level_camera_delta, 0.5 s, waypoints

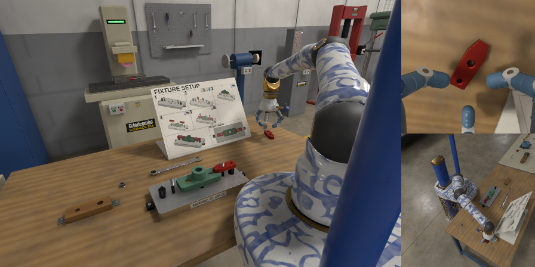R 305 411 949, -1 100 -1, -100 -1 -9, 50, tips 0 -33 134, 28 17 134, -29 17 134. Base. Camera 449, -2 41 91, 100 4 0

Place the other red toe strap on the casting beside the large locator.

R501533490501502501500t500502499i499500500m501500500 B500500500
